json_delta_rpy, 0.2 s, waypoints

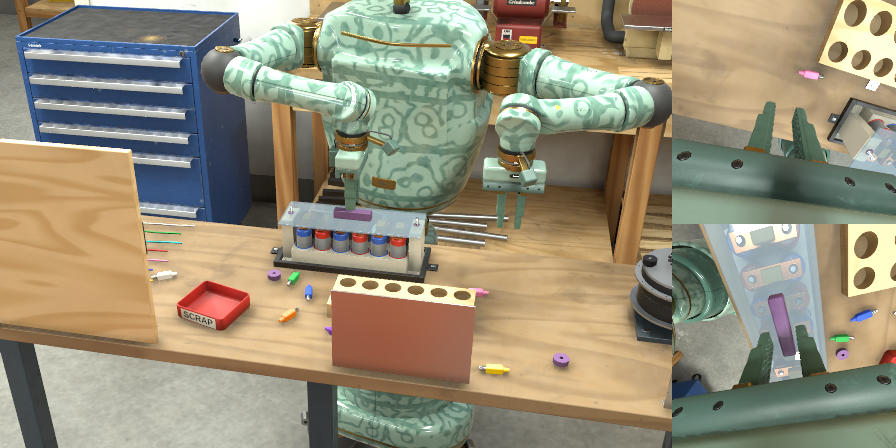R 373 18 145, 0 0 -100, 98 22 0, 28. L 365 342 164, 0 0 -100, 27 -96 0, 21. Base. Camera 1737 624 917, -79 -37 -49, -42 91 -1

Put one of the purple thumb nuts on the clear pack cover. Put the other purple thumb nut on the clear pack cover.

{"right": {"position": {"x": 14.4, "y": -12.4, "z": 16.6}, "rotation": {"roll": 0.0, "pitch": 0.0, "yaw": 4.5}}, "left": {"position": {"x": 29.5, "y": 26.1, "z": -19.5}, "rotation": {"roll": 0.0, "pitch": 0.0, "yaw": 25.5}}, "base": {"forward": -0.1, "left": 0.2, "turn_left": 0.0}}
